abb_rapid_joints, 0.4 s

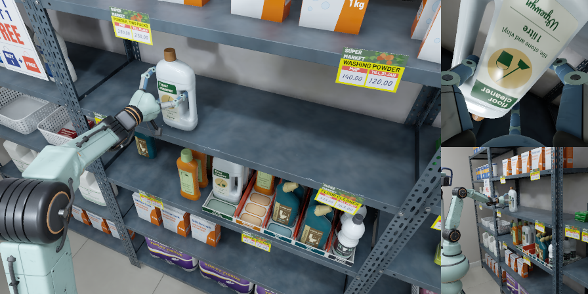R joints -20 10 102 47 -37 -131, 669 126 516, 100 -10 0, 10 100 1, 117, tips 0 -71 146, 56 32 147, -54 34 147. Torso joints 313. Base. Camera -39 -377 1071, 66 30 -69, 41 -91 0
MoveAbsJ [-20.1,9.7,102.1,46.5,-36.5,-131.3], vmax, fine, tool0;
g_MoveTo 117.3;
Set_thumb [0.0,-71.5,145.9];
Set_index [56.0,32.2,147.4];
Set_middle [-54.1,33.8,147.0];
Set_torso [313.1];
Set_base [0.0,0.0,0.0];

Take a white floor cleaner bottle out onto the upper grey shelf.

MoveAbsJ [-20.2,9.6,102.1,46.5,-36.6,-131.3], vmax, fine, tool0;
g_MoveTo 127.4;
Set_thumb [0.0,-73.1,146.0];
Set_index [61.2,35.0,146.4];
Set_middle [-60.6,36.1,146.6];
Set_base [0.0,0.2,0.0];
